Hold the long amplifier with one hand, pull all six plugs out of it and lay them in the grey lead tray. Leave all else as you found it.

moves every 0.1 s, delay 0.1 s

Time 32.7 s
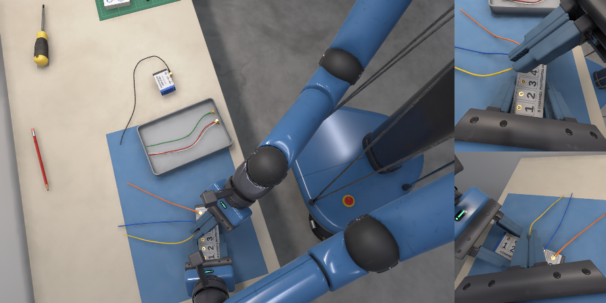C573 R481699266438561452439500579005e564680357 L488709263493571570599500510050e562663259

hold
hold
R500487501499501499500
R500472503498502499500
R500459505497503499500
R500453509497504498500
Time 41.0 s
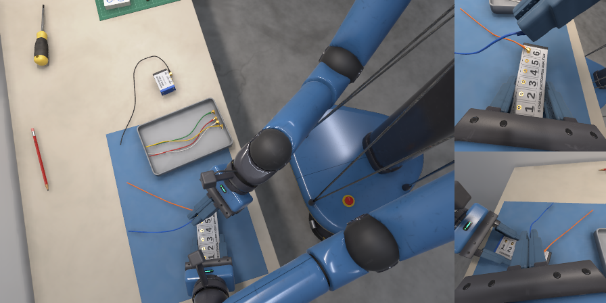C573 R481687273435561454444503583005e564681359 L488709263493572569599500511050e563663259

R502456529494506497500
R502466540494507498500
R503477547494507497500
R503488551494506497500
R503496554494506498500
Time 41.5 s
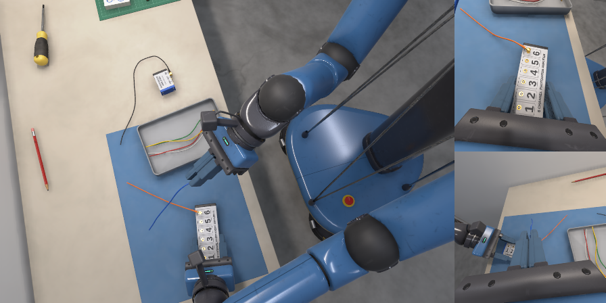C573 R482666290433559455454515587005e563682363 L488709263493572569599500511050e563663259

R504500555495507498500
R504502555495507497500
R504506554494506497500
R504512550495505498500
R503528533497504498500
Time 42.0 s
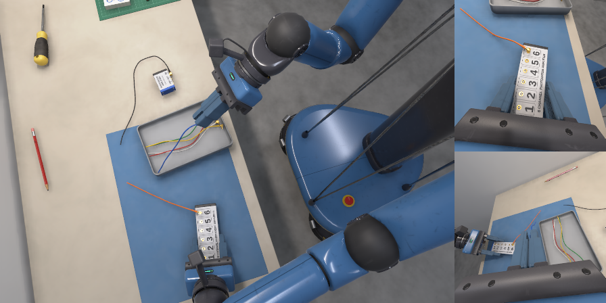C573 R485666320431557456465527590005e571689379 L488709263493572569599500511050e563663259

R503545515498503499500
R503553502
R503554495
R503553493
R502551494
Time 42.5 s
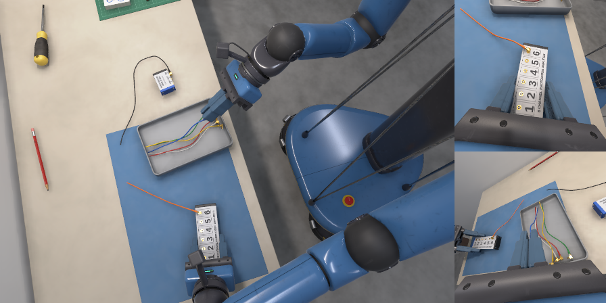C573 R486688328430556457469531590005e588692392 L488709263493572569599500511050e563663259

R502540496
R501526498
R500513500
R500504500
hold
